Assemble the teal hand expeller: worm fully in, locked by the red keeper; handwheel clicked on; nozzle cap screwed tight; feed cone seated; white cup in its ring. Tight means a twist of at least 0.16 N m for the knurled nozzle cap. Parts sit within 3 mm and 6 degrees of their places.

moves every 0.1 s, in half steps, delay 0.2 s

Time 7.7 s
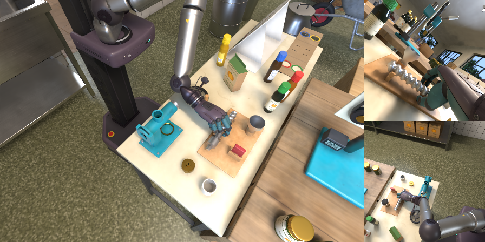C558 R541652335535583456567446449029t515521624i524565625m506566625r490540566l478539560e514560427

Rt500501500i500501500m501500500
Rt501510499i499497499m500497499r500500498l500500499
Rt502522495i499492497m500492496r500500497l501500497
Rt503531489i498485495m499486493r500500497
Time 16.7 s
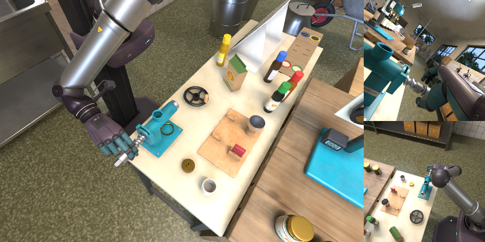C558 R461629302538584462563446444036t515520624i524569625m506573626r490540566l479539559e479547372

Rt500501500i500499500m500499500
Rt501511498i499494499m500496499r500500499l500501499
Rt502523494i499490497m500492496r500500497l501500497
Rt502530491i498486496m499488495l501500497
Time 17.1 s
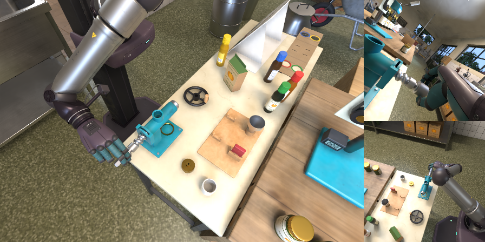C558 R459629300538584462563446444032t515521624i524568626m506569625r490540566l479539559e478549371

R506498510t502528492r500500497l501500497
R519498527t502528491i498485495m499487495r500500497l501500497
R530498542t503528491r500500497
R539498553i499485496m500488496r500500497l500500498
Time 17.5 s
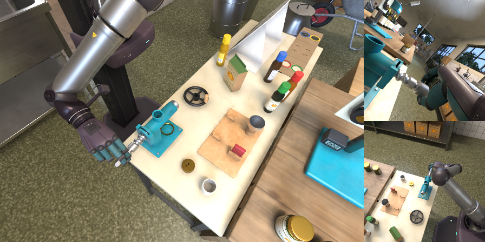C558 R460629301538584461563446444030t514523624i523567625m506569625r490540562l479539555e479548372

R539498555
R538498552t503526492i498486496r500501497l500501498e527484541
R533500545t503525493m500489496
R528500536t503523493i498487496
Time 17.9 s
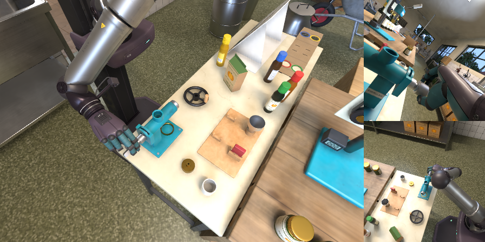C558 R467629310538584461563446444030t514523624i524567625m506569625r490541558l479540553e483544379

R519500527t503522494m500490497r500501499l500501499
Rt503521494i499488497
Rm500491497r499501499
Rr499501499l500501499
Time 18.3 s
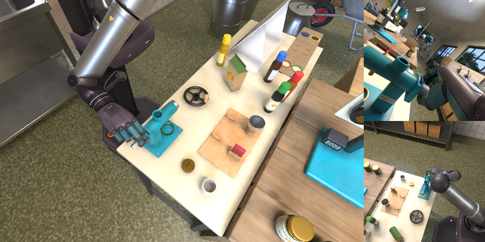C558 R470629314538584461563446444030t514523624i523567625m506569625r490541557l479541551e486543383

hold
Rt504523494m499490497r500501499
Rt503517496i499491498m499493498
Rt501506499i500497499m500497499
R503502503t500499500i500501500m501501500r500499500
Rt500497500i500503500m501503500
Rt501495500i500505500m500505500
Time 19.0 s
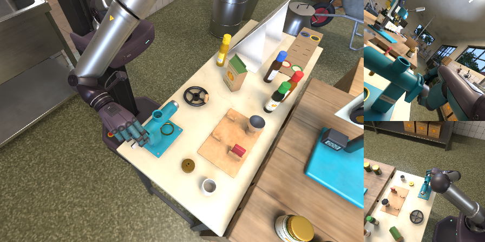C558 R470629314538584461563446444032t513521624i524568626m506569625r490542556l478542551e486543383

Rt502495500i500508500m500506500r500499502l500499501
R496496501r500499506l500498505
R488478503t501500500i500503500r500499505l500499504
R484458504t501507500i500494500m500495500r500500508l501499507
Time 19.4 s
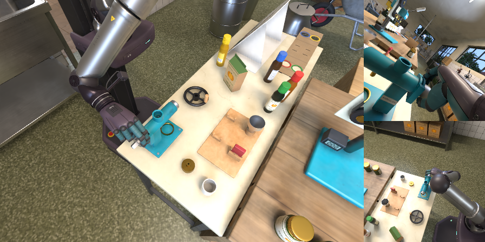C558 R471629314538584462563446444043t514516624i524575626m507575625r490541557l478541551e486543383

R484440498501506497500t500506500i500494500m500495500r500500505l501499505
R492432490504512494500t500505500i500494500m500495500e490454545
R507430480510520492500i500498500m500499500e495454558
R523436471514526488500t501511498i500494499m499495499r500500499l500500499
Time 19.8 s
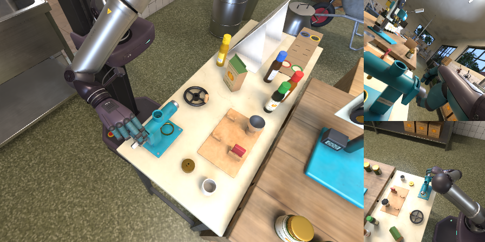C558 R469621314538584461561446442034t515522624i524570626m507571625r490540566l479539559e484537387

R543448472516530487500t500503500i500499500m500498500r500500501l500500501
R559462474518534486500t500506499i500496499m500497499r500500499l500500499
R579480483517536484500t500497501i500502500m500501501r500500501l500500501
R596494487519540484500t500497501e530490585
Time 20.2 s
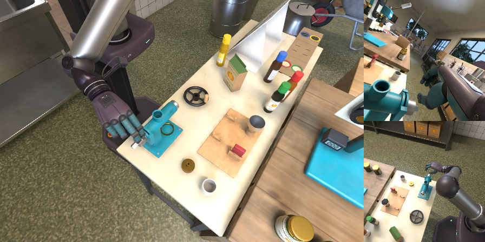C558 R473613310538585463549448430025t515527624i524567625m506568625r490540566l479539559e484530399

R612512494521544483500e539502586
R622522498523546482500e544512582
R627532505524550480500
R628536507526552479500
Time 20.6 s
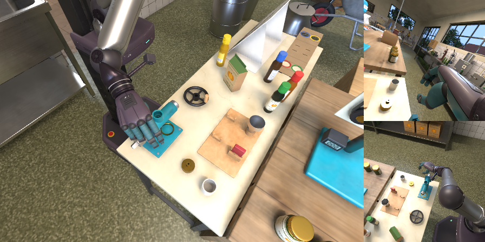C558 R490612307537586464525454415028t515525624i524568625m506569625r490540566l478539560e489529413

R626538512526554479500
R624540515528554478500
R622540520528554478500
R620540521528554478500
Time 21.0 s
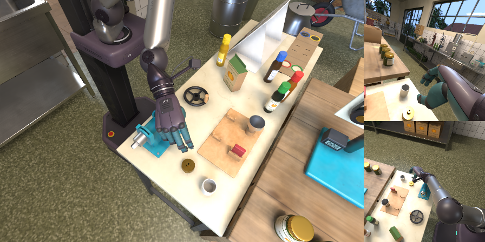C558 R512618308538586466493466406029t515525625i524568625m506569625r490540566l478539560e496533423

R621542522528556478500
R622542524528554478500
R619546521527548481500e541560490
R608544517521540483500e537560479
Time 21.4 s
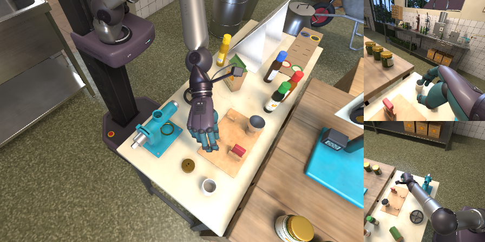C558 R536626312539586468455487411029t515525625i524568625m506569625r490540566l478539560e504541427

R573534510515526490500e526544479
R536518505e514524488
hold
hold
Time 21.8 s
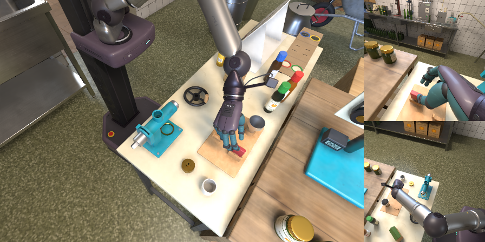C558 R551632314539587469439500421029t515525625i524568625m506569625r490540566l478539560e509549424

hold
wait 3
R496498495
hold
R496498495
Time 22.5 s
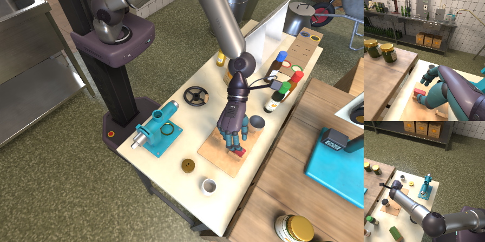C558 R551632314540587470439500420029t515525625i524568625m506569625r490540566l478539560e509549424

hold
hold
R501522497
R505544496t500506500i500496500m500495500
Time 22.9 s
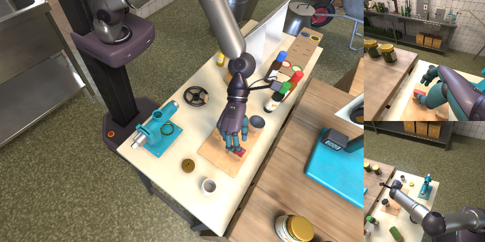C558 R551632314540587470439500420029t515525625i524568625m506569625r490540566l478539560e509549424

R507552495
R505540496t500506500i500496500m500494500
R501520497t500505500i500496500m500494500
R497508499t500505500i500496500m500494500
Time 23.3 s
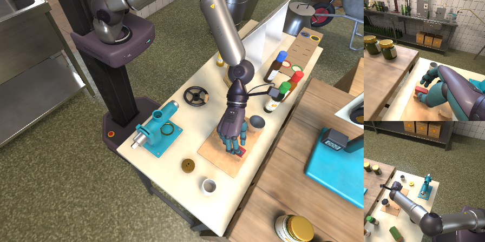C558 R552640313539587470439500420019t515530625i524564625m506564626r490540566l478539560e511555422

Rt500505500i500496500m500494500
Rt500500499i500496500m500499499
Rt500500499i500495500m500500499
Rt500504499i500500499m500497499
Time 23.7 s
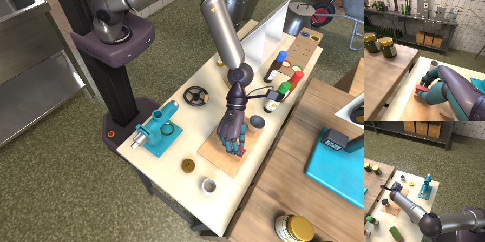C558 R552641313540587470439500420012t515533625i524560625m506560626r490540566l478539560e512555422

Rt500510498i500499499m500495499r500500499l500500499
R497496499t501514497i499497499m500493498r500500497l501500497
R497486499t501515495i499494498m499492496
R497474499t501514496m499491496r500500497l501501497
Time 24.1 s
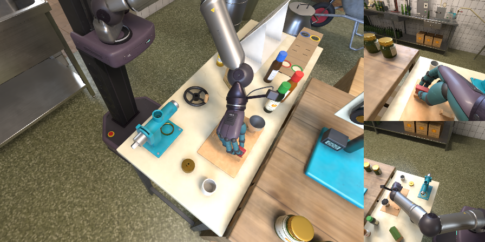C558 R552641313539587470439500420010t516535625i524560625m507559626r490540565l479539558e512555422

R498462501r500500497l501501497
R498460501r500500497
R498458501r500500497l500500498
R497462499
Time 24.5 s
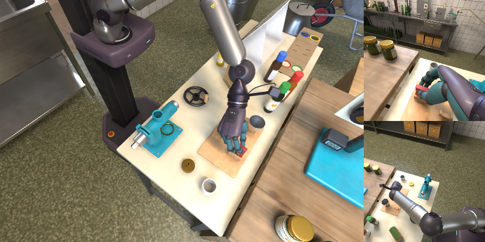C558 R552636313540587470439500421009t515535625i524559625m506559626r490540561l479540555e510552423

R497472499r500501497l500500498
hold
hold
Rr499501498l500501499
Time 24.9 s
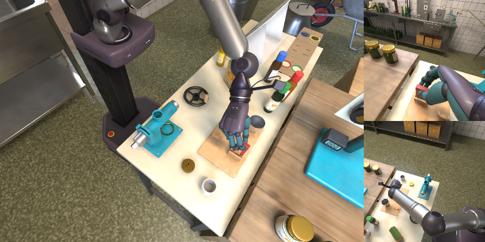C558 R552631313540587470439500420009t515535625i524559625m506559626r490541558l479540553e509550423

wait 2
R458476504r500501499l500501499
R421454508
R390436512
R385432514499498498500
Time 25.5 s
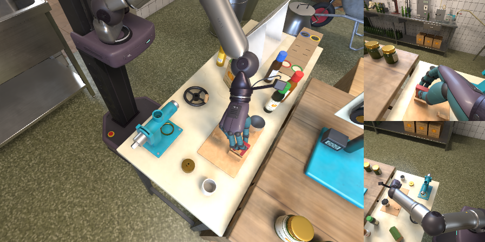C558 R549629313539587470439500420009t515535625i524559625m506559626r490542556l478541551e507546424

R384436512500498500500
R382438511
R380442512500498500500
R376444509
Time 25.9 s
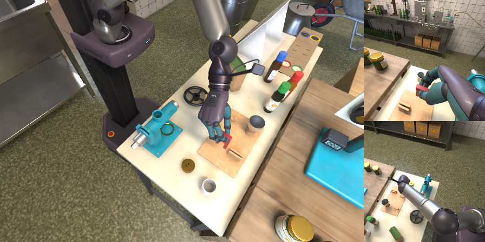C558 R528617316540586470440500420009t515535625i524559625m506559626r490543556l478542551e496532428

R376448507500498500500
R376450507
R374454508501498502500
R374458509e401448505
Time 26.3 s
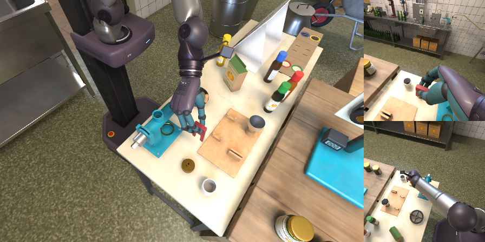C558 R510609317541586470441500419009t515535625i524559625m506559626r490543556l478542551e481520430

R375468511501498502500
R380478512500496500500
R390496512
R408508511498496501500
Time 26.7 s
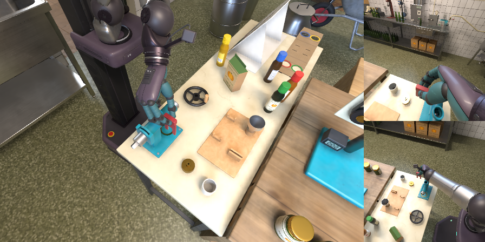C558 R489602318540587471442500418009t515535625i524559625m506559626r490543556l478542551e465511431

R438512508
hold
R490502502
hold
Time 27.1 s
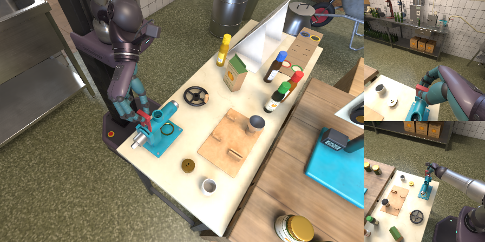C558 R474603320541587471444499417009t515535625i524559625m506559626r490543556l478542551e457509431

hold
hold
hold
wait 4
R496500500499498498500
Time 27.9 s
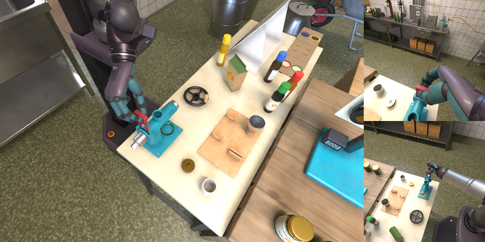C558 R474603320541587471444499417009t515535625i524559625m506559626r490543556l478542551e457509431

R496506500
R496514500m500491496
R496520501500498500500
R498522501
R498516501
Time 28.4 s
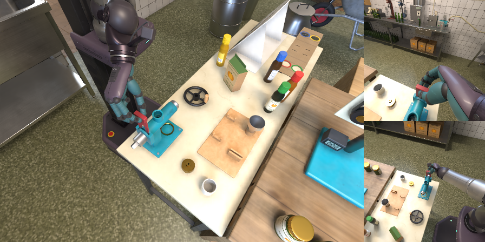C558 R474605320542586471445499416009t516535625i524559625m507558626r490543556l478542551e458509429

R498508501
hold
hold
R498512501
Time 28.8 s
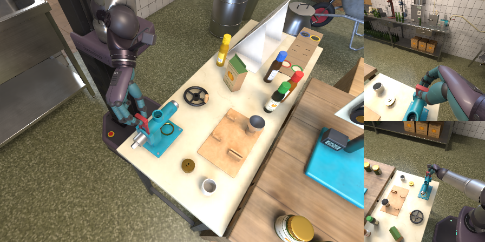C558 R474607320542586472445499416009t516535625i524559625m507558626r490543556l478542551e459510428

R498524501
R498536501
R498538501
R498538501
R498536501
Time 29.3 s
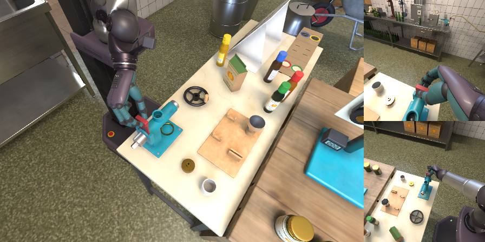C558 R474612320541586471445499416009t516535625i524559625m507558626r490543556l478542551e463511426

R498524501
hold
hold
hold
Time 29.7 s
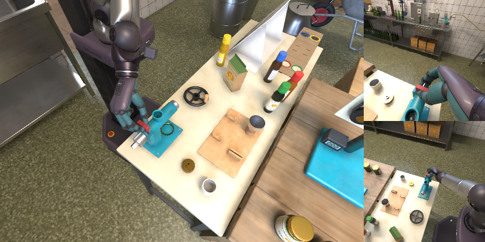C558 R474617320542586471445499416009t516535625i524559625m507558626r490543556l478542551e467513423

R498502501t500507498i499498500m500495498
R498504501t499500500i500499500m500499500
Rt500498500i500502500m500502500
Rt500496500i500504500m500504500
Rt500493500i500507500m500508500r500499502l500499501
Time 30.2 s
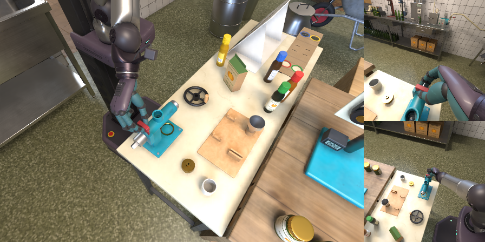C558 R474617320542586471445499416011t516533625i524560625m507559626r490543556l478542551e467513422

R498496501t499495500m499506500r500497503l501497503
R493478505i500502500r500498506l501498505
R489458509t499496499i500503500m500504499r500499504
R484446515500504500500t499492499i500507500m500508499r500500503l500500502
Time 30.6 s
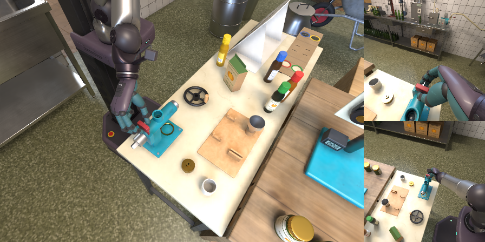C558 R474617320541586472445499416024t516527625i524567625m506566626r490540559l478539553e467513423

R483446522503506503500i500507500m500507500r500500502l500500502
R490460534507514506500r500500502
R500474548510520509500r500500502l500500502
R516490562511526511500r500500502e538518578
